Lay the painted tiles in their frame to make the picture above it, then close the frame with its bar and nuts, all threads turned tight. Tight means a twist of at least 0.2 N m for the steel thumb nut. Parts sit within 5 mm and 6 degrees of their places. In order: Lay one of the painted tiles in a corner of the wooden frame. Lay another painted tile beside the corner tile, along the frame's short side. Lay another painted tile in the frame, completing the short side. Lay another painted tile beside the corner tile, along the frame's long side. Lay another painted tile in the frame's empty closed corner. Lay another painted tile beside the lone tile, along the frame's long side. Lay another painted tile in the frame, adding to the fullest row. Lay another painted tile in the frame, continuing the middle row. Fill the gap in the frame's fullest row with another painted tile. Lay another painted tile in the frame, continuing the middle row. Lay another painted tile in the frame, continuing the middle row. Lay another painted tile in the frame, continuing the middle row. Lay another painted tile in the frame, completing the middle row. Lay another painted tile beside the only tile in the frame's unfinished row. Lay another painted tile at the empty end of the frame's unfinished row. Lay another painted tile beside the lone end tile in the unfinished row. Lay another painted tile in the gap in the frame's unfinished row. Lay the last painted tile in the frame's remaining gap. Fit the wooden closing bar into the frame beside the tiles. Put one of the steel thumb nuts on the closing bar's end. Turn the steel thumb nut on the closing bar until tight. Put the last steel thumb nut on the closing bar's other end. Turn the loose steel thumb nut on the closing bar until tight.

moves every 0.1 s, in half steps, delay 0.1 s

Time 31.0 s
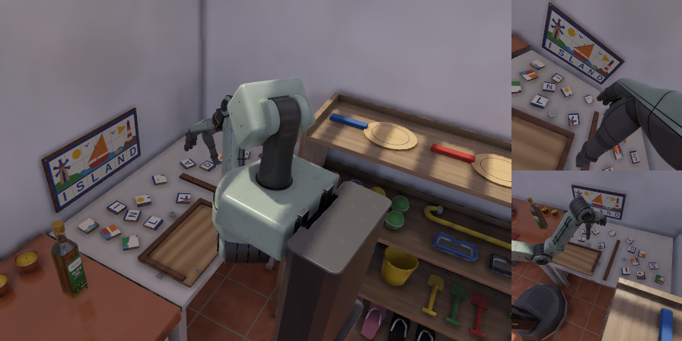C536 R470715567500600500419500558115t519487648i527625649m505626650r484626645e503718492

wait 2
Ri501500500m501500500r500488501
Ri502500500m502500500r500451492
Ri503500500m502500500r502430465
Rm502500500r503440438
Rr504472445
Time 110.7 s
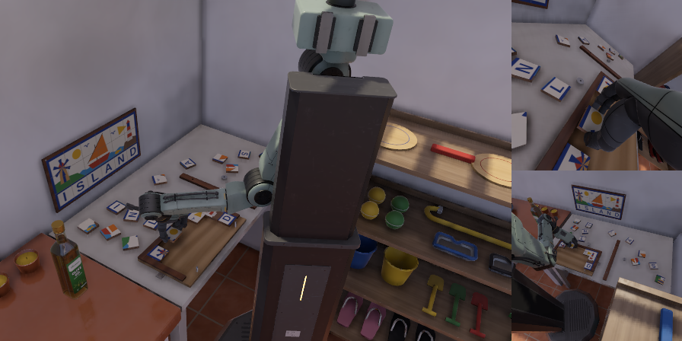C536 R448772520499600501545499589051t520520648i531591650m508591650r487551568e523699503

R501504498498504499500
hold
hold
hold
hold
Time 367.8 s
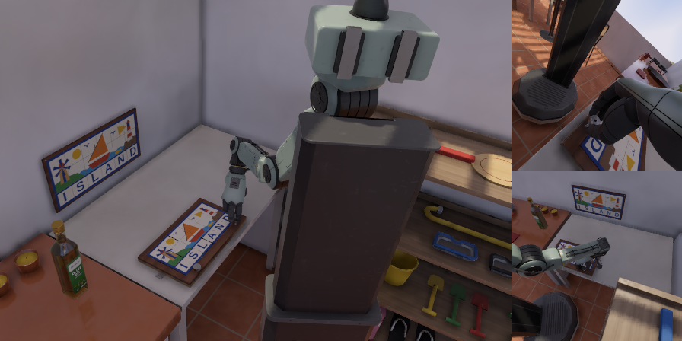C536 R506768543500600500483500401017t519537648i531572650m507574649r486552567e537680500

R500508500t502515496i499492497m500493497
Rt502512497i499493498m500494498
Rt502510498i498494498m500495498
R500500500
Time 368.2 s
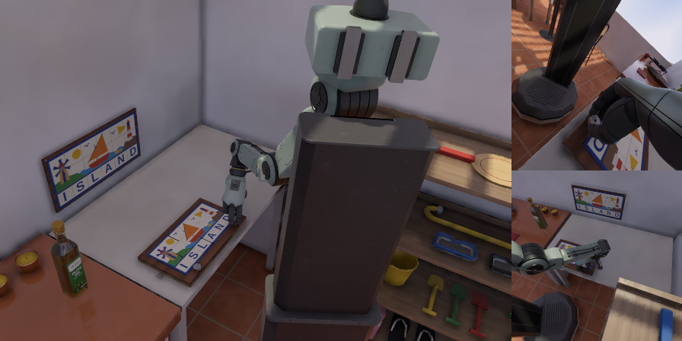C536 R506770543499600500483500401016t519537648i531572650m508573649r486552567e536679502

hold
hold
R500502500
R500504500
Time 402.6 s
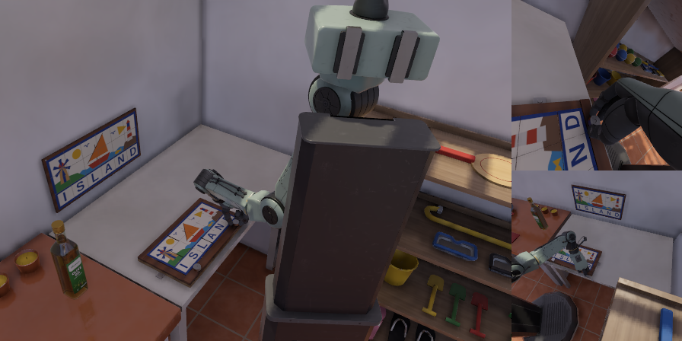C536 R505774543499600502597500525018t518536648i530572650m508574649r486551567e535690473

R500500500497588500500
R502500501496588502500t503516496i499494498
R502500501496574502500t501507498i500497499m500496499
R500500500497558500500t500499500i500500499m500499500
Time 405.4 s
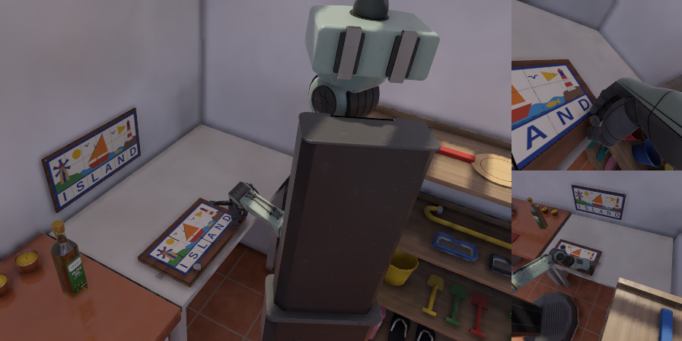C536 R505774543501600499499501600028t519532648i531579650m508580650r486548580e560695448

R502500501500458503500
R500500500502462501500
R501500498500462500500
R501500498500462500500
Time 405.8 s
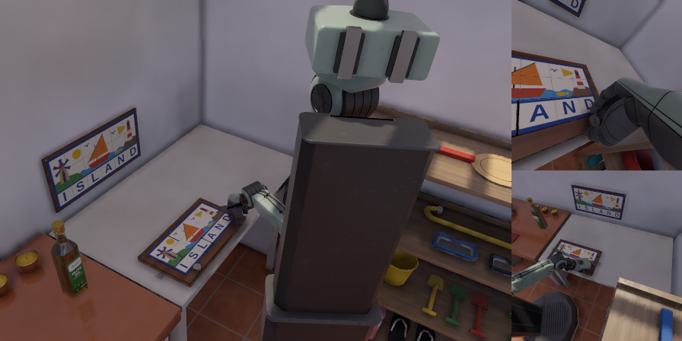C536 R505774543500600500468500595028t519532648i531579650m508580650r486548580e561695444

R499500502502464501500
R499500502500464500500
R502500501500462500500
R503500500500460500500
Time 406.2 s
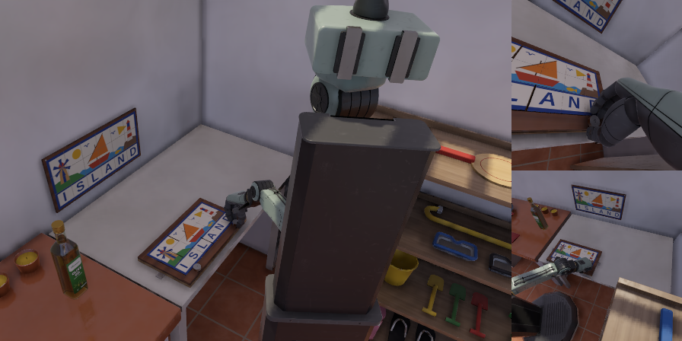C536 R505774543500600500442500582028t519532648i531579650m508580650r486548580e560695445

R501500498500458500500
R500500500499454502500
R502500501500450500500
R502500501500444500500
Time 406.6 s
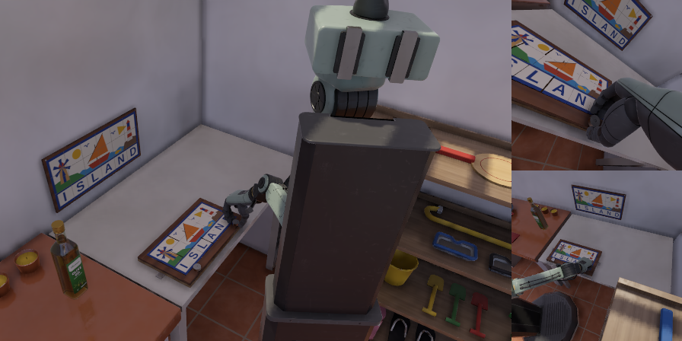C536 R505774543500600500418500558028t519532648i531579650m508580650r486548580e558695449

R500500500498438499500
R499500502498432499500
R500500503500424500500
R502500501500418500500
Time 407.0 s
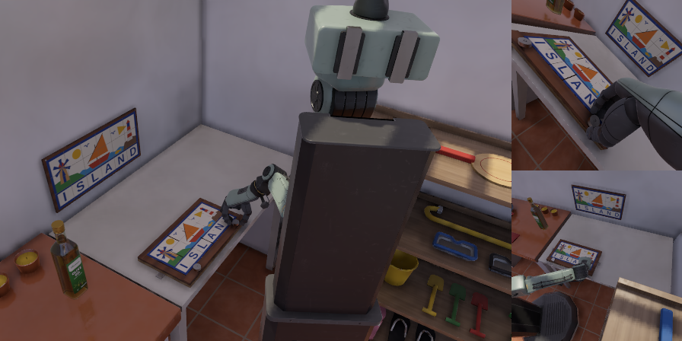C536 R505774543500600500401500512028t519532648i531579650m508580650r486548580e555694461

R502500501498414499500
R500500500497412497500
R500500500498410499500
R500500500498408499500
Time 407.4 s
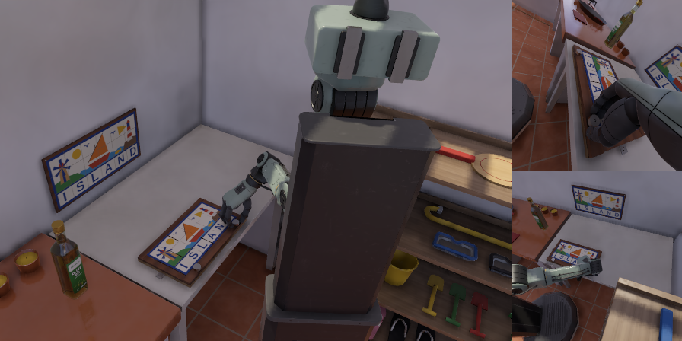C536 R505774543499600501414500449028t519532648i531579650m508580650r486548580e550690482

R500500500500408497500
R500498500500412497500t500501500i500499500m500499500
R500498500500426497500t500504500i500496500m500495500
R500498500500446497500
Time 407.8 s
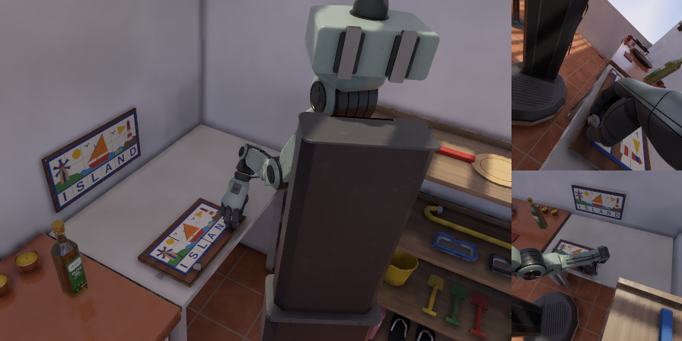C536 R505774543498600500465500406027t519533648i531579650m508579650r486548580e540681500

R501500498500472497500t500504500i500496500m500495500
R503500500500492497500t500504500i500501500m500495500
Rt500499500i499500500m499500500
R500500500t501505498i499497499m500498498r500500499
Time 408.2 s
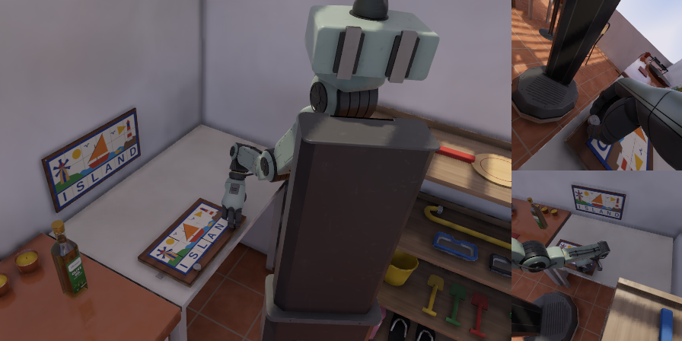C536 R505774543500600500483500402020t519536649i531576650m508574650r486548580e535677505

R500500500500504500500t502512496i499493498m500495497r500500496
R500500500500520500500t502511497i500494498m500495498
R500500500500540500500r500500496
R501500498500564500500i499495499r500500497
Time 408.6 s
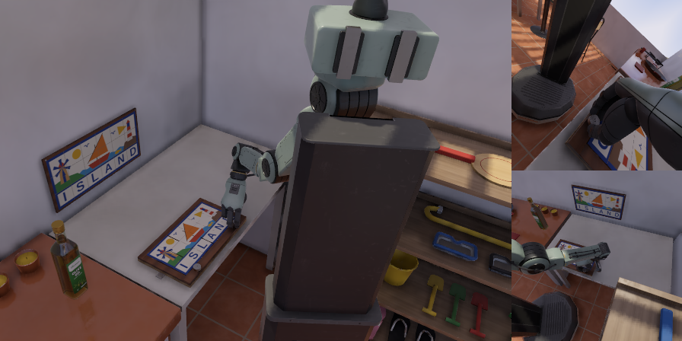C536 R505774543500600500472500404018t519537648i531575649m508574649r486548576e536678504

R503500500500582500500t501510498r500500497
R501500498500590500500t501512497i499494499m500495498r500501497
R501500498500592500500t502513497i499493498m500494498r500501497
R501500498502592501500t502515496i499492498r500501497
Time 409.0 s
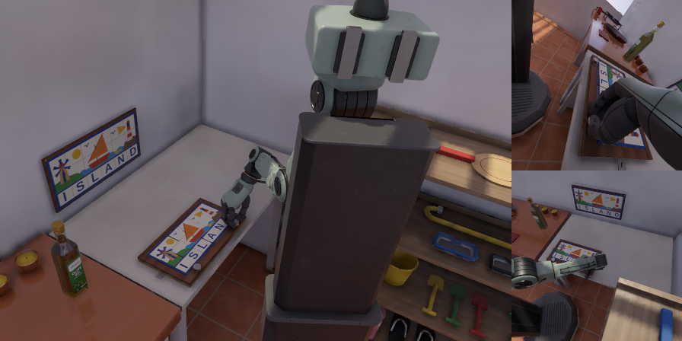C536 R505774543501600499421500438017t519538648i531575650m508573649r486549572e546686492

R500502500502590501500r500501497
R498500499502586501500t503516495i498491497m500492497r500501497
R498500499502584501500r500501498
R500502500503578500500
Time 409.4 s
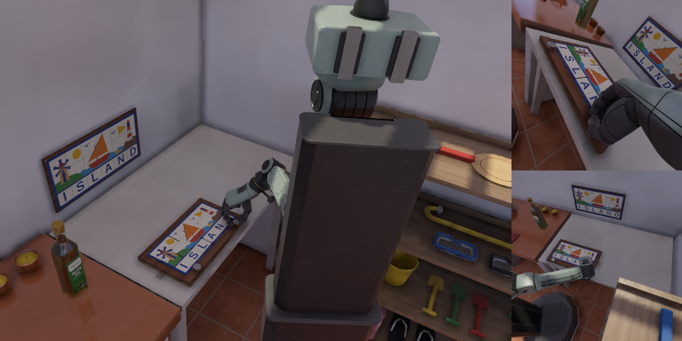C536 R505774543500600499400500501017t519538648i531574650m508573649r486550569e553693471

R500500500501572498500r500501499
R498500499501566498500
R498500499503558500500
R500500500503552500500
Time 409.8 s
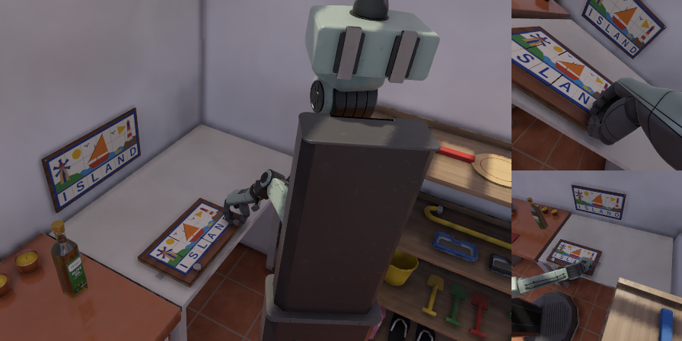C536 R505774543500600499415501552017t519538648i530574649m508573649r486551567e556695454

R500500500502548501500
R498500499502544501500
R498500499501542498500
R499500502501538498500
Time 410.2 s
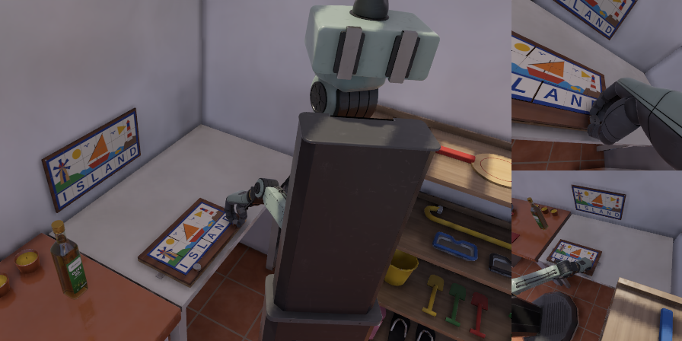C536 R505774543499600499438500579017t519538648i530574650m508573649r486551567e559695446

R499500502500536500500
R498502499500536500500
R498502499501536498500
R499500502500538500500
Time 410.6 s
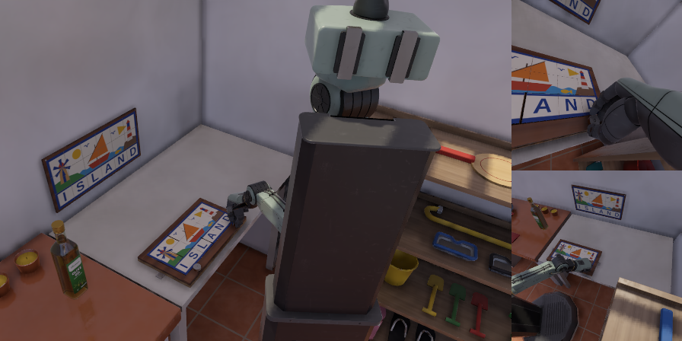C536 R505774543499600500463500593017t519538648i530574649m508573649r486551567e561695444

R499500502500540500500
R499500502498542499500
R499500502498544499500
R499502502498548499500
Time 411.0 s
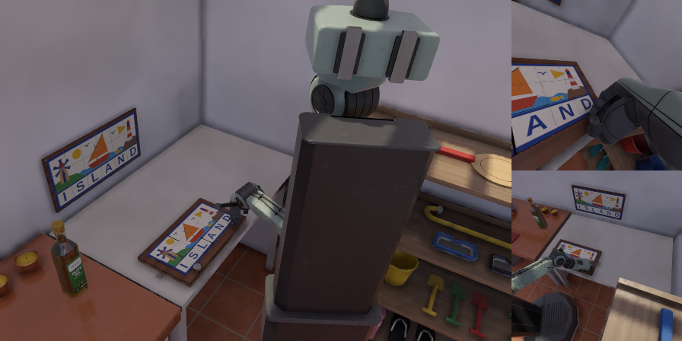C536 R505774543499600499493500600017t519537648i530574649m508572649r486551567e561695446

R499500502501552498500
R499500502501558498500
R499500502498564499500
R499500502498572499500
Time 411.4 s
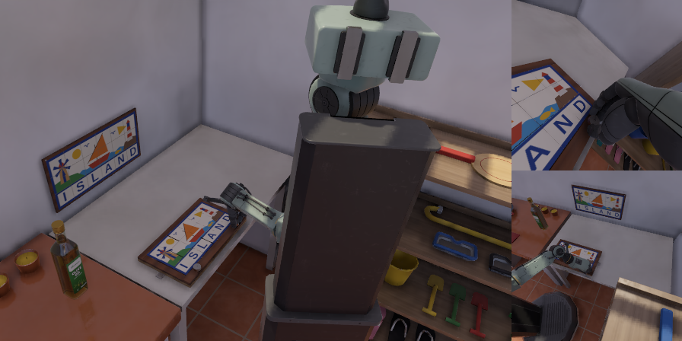C536 R505774543499600501534500594017t519537648i530574649m508572649r486551567e557695451

R499502502498578499500
R499500502498582499500
R499500502496584499500i499492498m499494498
R499500502496586499500
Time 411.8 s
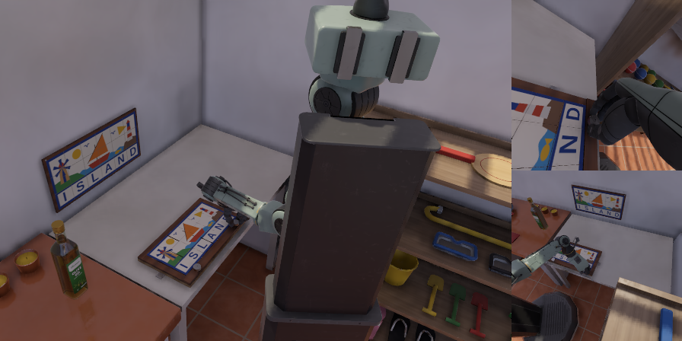C536 R505775543499600501581500558017t519537648i530574649m508572649r486551567e545694462

R500500503497588497500
R500500503497588497500
R500500503497588500500
R502500501497588500500
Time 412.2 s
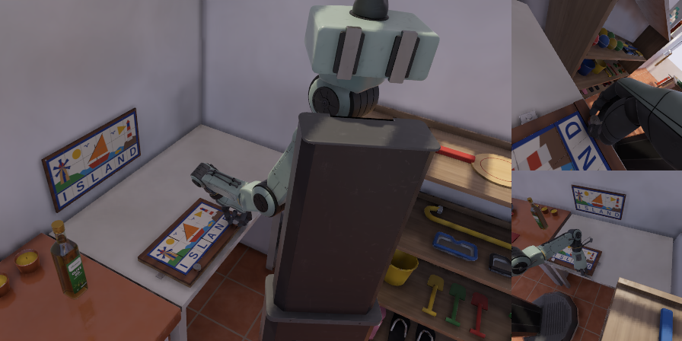C536 R505775543500600501600500496016t519538648i531574650m508573649r486551567e530687479

R502500501497586500500t502513497i499494498m500495498
R502500501496570502500t501504499i500498499m500498499
R502500501496552502500t500499500i500501500m500501500
R500500500497528500500
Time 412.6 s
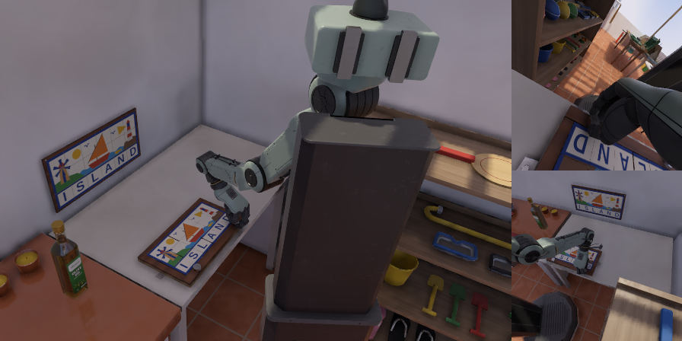C536 R505775543500600501581501442018t518537648i531574650m508573649r486551567e523679495

Ri500501500m500501500
Rt501499500i500501500
Rt501497500i500503500m500503500
Ri500503500
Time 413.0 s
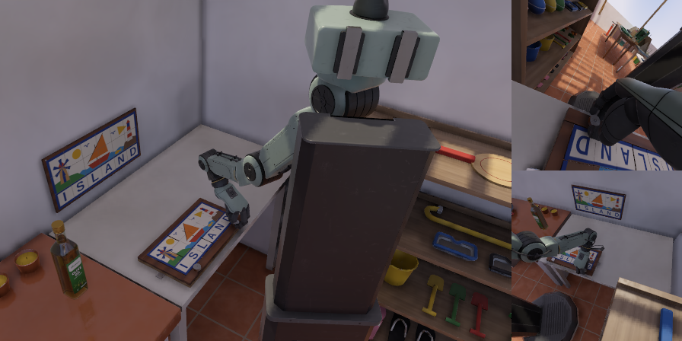C536 R505775543500600500577500436021t518535648i531576650m508575649r486551567e523677498

R502500501499494502500
R500500500500478500500m500502500r500498505
R500500497500456500500i500501500m500502500r500497508
R500500497500432500500r500497508
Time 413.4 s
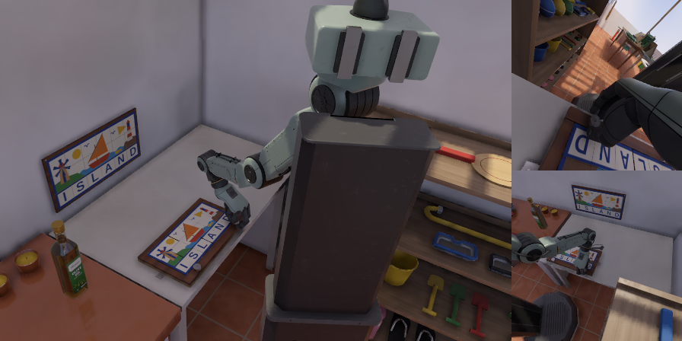C536 R505775544500600500584500446026t519533648i531579650m508578649r486550570e523678497

R500500500502418501500r500499507
R500500500502414501500m501501500
R501500498501414498500r500501503
R501500498503412500500
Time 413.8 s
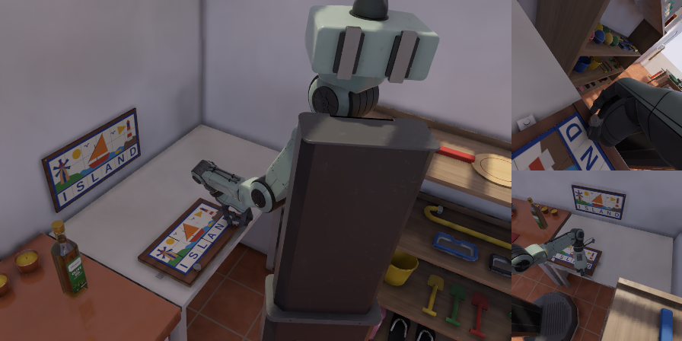C536 R505775543499600499600501504027t519533648i531579650m508580650r486548578e529686482

R500502500502412501500r500500501
R501502498502414501500
R501500498502414501500
R500500500502418501500
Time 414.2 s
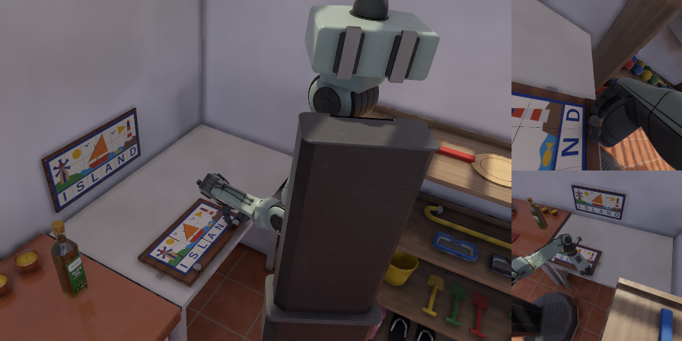C536 R505775543500600499576501565028t519533648i531579650m509580650r486548580e542693465

R500500500503422503500
R500500500503428503500
R500500500502434501500
R500500500502440501500
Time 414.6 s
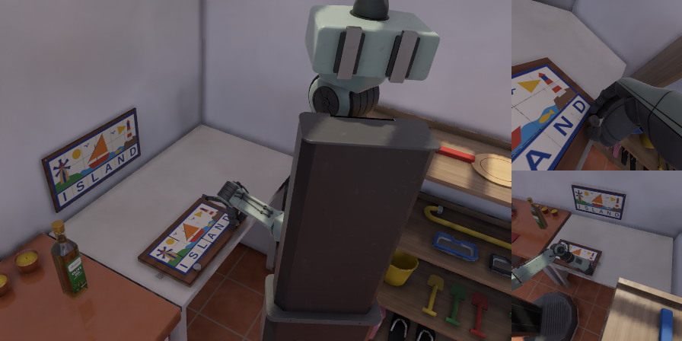C536 R505774543501600499527501596028t519533648i531579650m509580650r486548580e556695453

R500502500500446503500
R500500500500452503500
R502500501502456501500
R502500501502460501500
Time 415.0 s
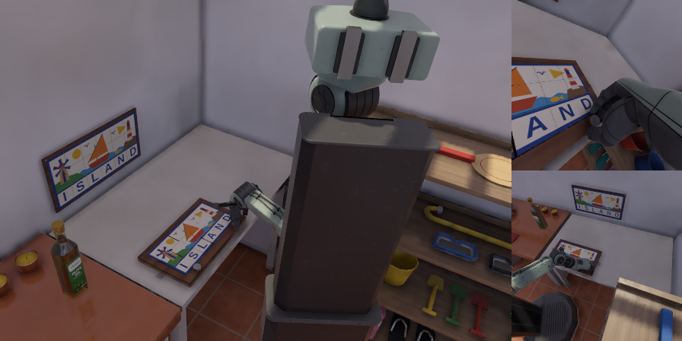C536 R505775543500600499487501599028t519533648i531579650m509580650r486548580e560695446

R501500498500462503500
R500500500500462503500
R500500500500464500500
R500500500500464500500
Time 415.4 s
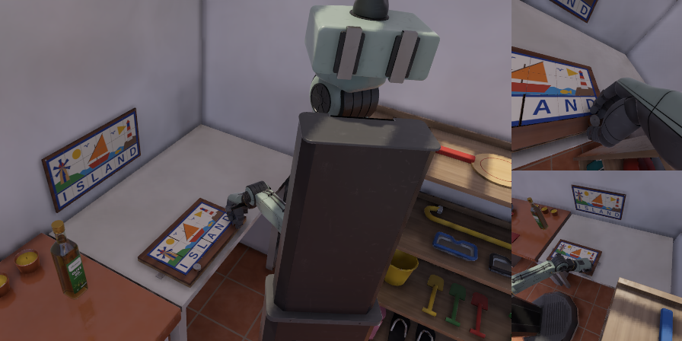C536 R505775543500600500459500591028t519533648i531579650m509580650r486548580e561695444

R500500500500462500500
R502500501500462500500
R502500501500460500500
R500500500500456500500
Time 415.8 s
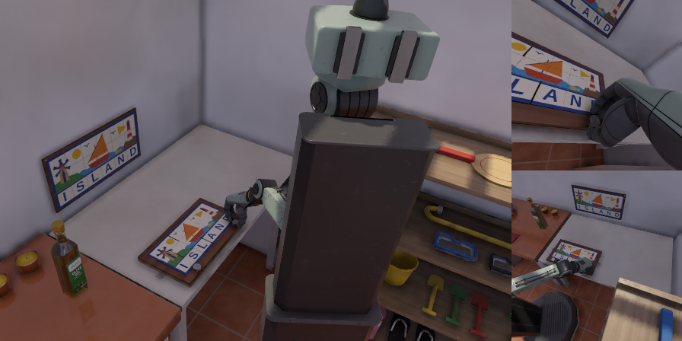C536 R505775543500600500435500576028t519533648i531579650m509580650r486548580e559695446

R500500500500452500500
R500500500500446500500
R502500501500442500500
R502500501500436500500
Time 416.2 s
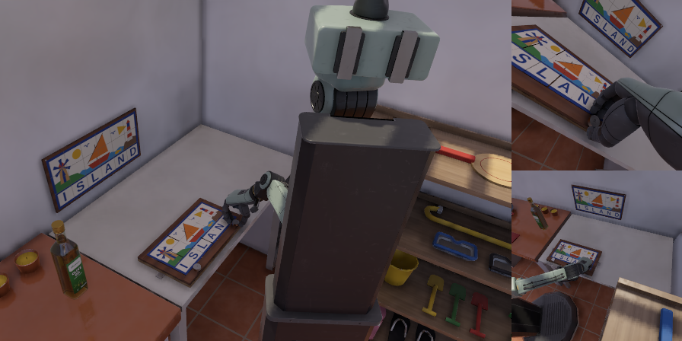C536 R505774543500600500411500545028t519533648i531579650m509580650r486548580e557695452

R500500500498428499500
R502500501498422499500
R502500501498422499500t501501500i500498500m500498500
R502500501498436499500t501504500i500496500m500495500
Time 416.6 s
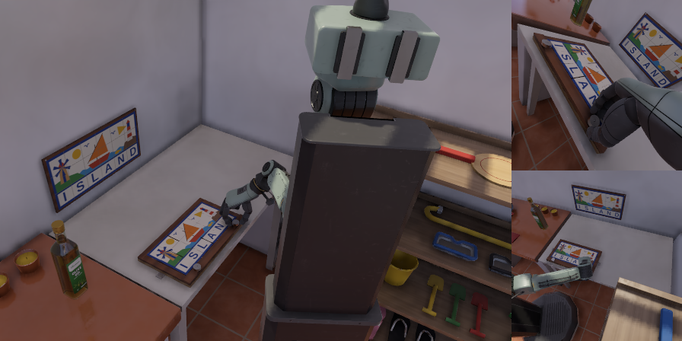C536 R505775543500600501400500491028t519533648i531579650m509580650r486548580e553694468

R500500500498456499500i500496500
R501500498497478500500i500496500m500495500
Rt500498500i500495500m500495500
Rt500501500i499499500m500499500
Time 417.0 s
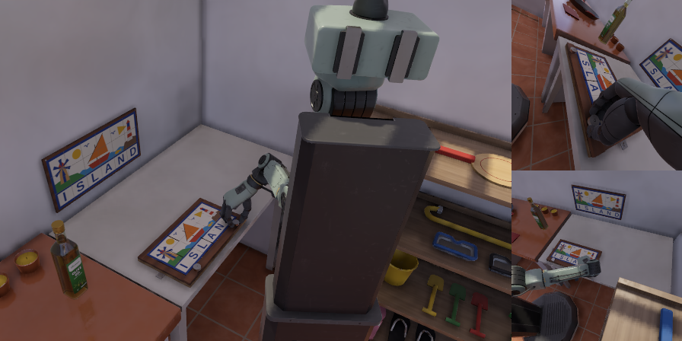C536 R505775543499600500407499464020t520536648i531575650m509575650r486548580e551691480

R500500500t501516496i498493498m499493497r500500498
Rt503531489i497487494m499486493r500500496
R500500500501518498500t504536485i497483493m499483491
R500500500501544498500t503527490i498487495m499487494r500500496
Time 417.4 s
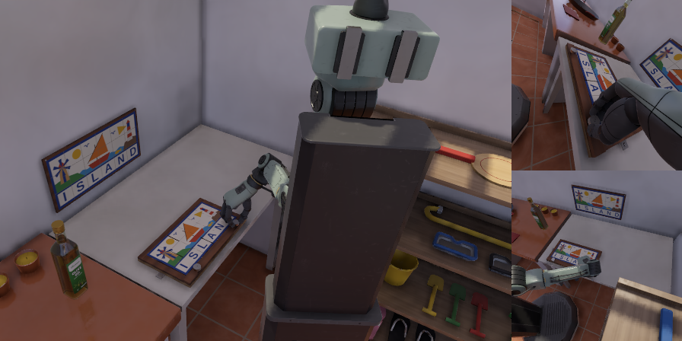C536 R505775543500600499406499466016t520538648i530573649m508573649r486548577e551691480

R500500500500564500500t502523492i498488496m499489495r500500497
R500500500500576500500r500500497
R500500500500578500500t503527489i498486495m500488494r500501497
R500500500503572500500t504531487i498484494m500486493r500501497
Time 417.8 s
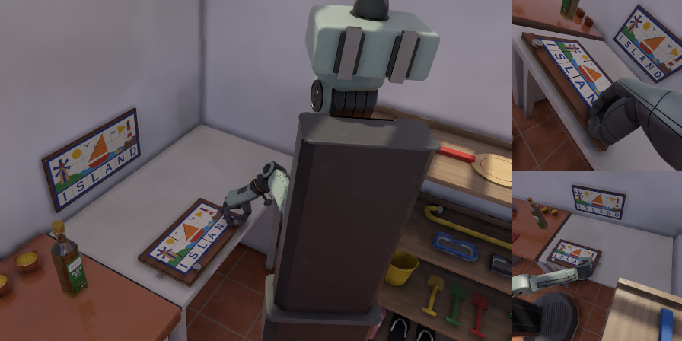C536 R506775543500600499401500516015t519539648i531573649m507573649r486548573e554694466

R499500502503566500500r500501497
R497500500502560501500t505524492i497488496m499489496r500501497
R499498502502554501500t506525491m499488495r500501497
R499500502500548500500r500501498
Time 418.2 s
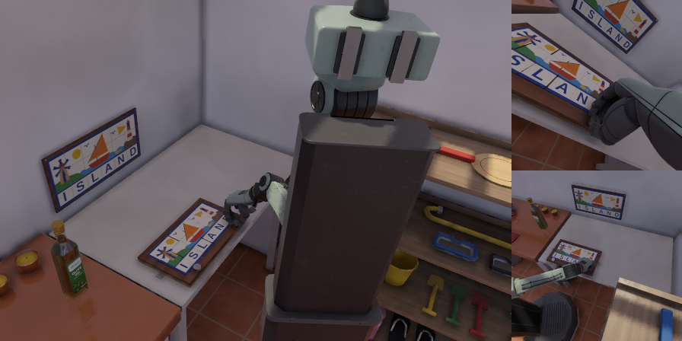C536 R505775543500600499420500560015t516539647i532572649m508573649r486550569e557695451

R500500503500544500500t508529489i497486495m500486494r500502499
R500500503501542498500t509533486i497485494m500484492
R500500503501540498500t511534485i496484494m499483492
R500500503500540500500
